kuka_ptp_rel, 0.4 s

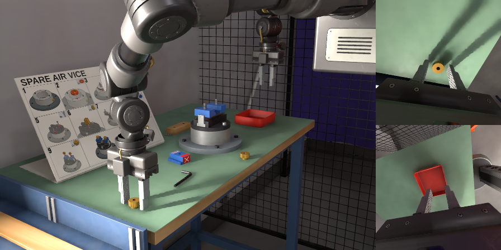R joints 106 50 -121 121 -69 0 75, 437 -342 161, 0 0 -100, -99 12 0, 32. L joints 86 62 -123 98 -53 -6 32, 431 480 16, 0 0 -100, -100 4 0, 46. Torso joints 837. Base. Camera -113 1111 427, 51 -81 -27, -85 -53 -2

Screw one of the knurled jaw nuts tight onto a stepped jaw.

R: PTP_REL {A1 0.02, A2 0.03, A3 0.00, A4 0.07, A5 -0.01, A6 -0.02, A7 0.04}
L: GRIP(13.1)
